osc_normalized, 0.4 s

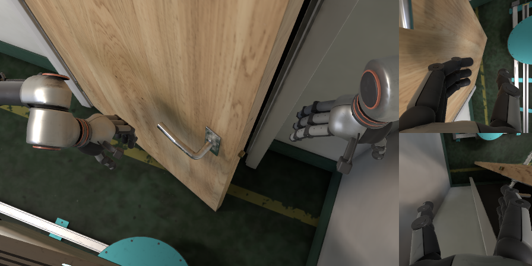R 476 -326 1197, 0 0 -100, 0 100 0, 126, tips 0 -75 145, 23 74 147, 0 74 147, -23 74 147. L 390 96 959, 33 -37 -87, -89 20 -42, 54, tips 0 76 145, 23 4 138, 0 4 138, -23 5 138. Camera 186 -166 1913, 28 10 -95, 36 -93 0

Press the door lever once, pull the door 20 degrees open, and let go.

[0.000, 0.000, 0.000, 0.000, 0.000, 0.000, -1.00, 0.000, 0.000, 0.000, 0.000, 0.000, 0.000, 0.000, 0.000, 0.000, 0.000, 0.000, 0.000, -0.052, 0.024, 0.002, -0.010, 0.010, 0.005, 0.14, 0.000, 0.000, 0.000, 0.000, 0.000, 0.000, 0.000, 0.000, 0.000, 0.000, 0.000, 0.000]
